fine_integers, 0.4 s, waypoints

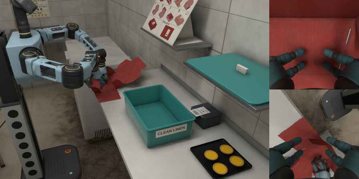R 397 -127 936, 6 20 -98, -84 54 6, 57, tips 19 -37 119, 19 37 119, -19 37 119, -19 -37 119. L 477 80 848, 0 0 -100, 1 100 0, 40, tips 19 28 112, 19 -28 112, -19 -28 113, -19 28 112. Base. Camera 209 -1389 1602, 29 83 -48, 94 -34 -1
39698,-12684,93566,-14246,26179,2192,5713,1858,-3651,11860,1857,3683,11884,-1857,3660,11863,-1857,-3670,11862,47705,8046,84830,172,31368,-36,4011,1857,2812,11230,1857,-2819,11239,-1857,-2835,11254,-1857,2829,11247,0,0,0

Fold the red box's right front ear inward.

34346,-12171,92074,-18655,20300,2827,5672,1856,-3647,11866,1857,3676,11894,-1857,3653,11872,-1857,-3628,11847,47673,8008,84305,181,31398,-49,4167,1857,2928,11248,1857,-2919,11339,-1857,-2915,11336,-1857,2948,11297,2,-1,0
